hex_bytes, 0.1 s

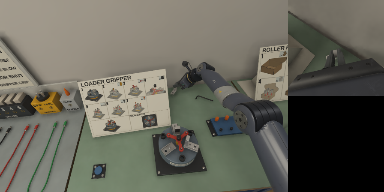R 137 628 671, -54 74 40, 59 -1 81, 11. Base. Camera 683, -7 72 69, 100 10 0

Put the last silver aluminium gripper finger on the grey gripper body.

84B7FD7B6800800800F10800800800
